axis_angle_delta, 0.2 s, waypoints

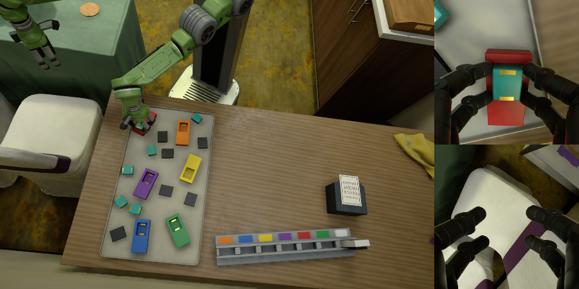R 626 -346 195, 0 0 -100, 56 83 0, 42, tips 18 -29 147, 18 29 147, -18 29 147, -18 -29 147. L 635 10 38, 0 0 -100, 5 -100 0, 30, tips 19 24 146, 18 -22 146, -18 -23 146, -18 23 146. Base. Camera 947 408 981, -37 -9 -92, -45 89 10

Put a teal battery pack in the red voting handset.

right position: 0.0 0.0 0.0; gripper: 4.2; thumb: 0.0 0.0 0.0; index: 0.0 0.1 0.0; middle: 0.0 0.1 0.0; ring: 0.0 -0.1 0.0
left position: -0.1 0.0 0.2; gripper: 3.2; thumb: 0.0 0.1 0.0; index: 0.0 -0.2 0.0; middle: 0.0 -0.2 0.0; ring: 0.0 0.2 0.0
base: 0.0 0.0 0.0
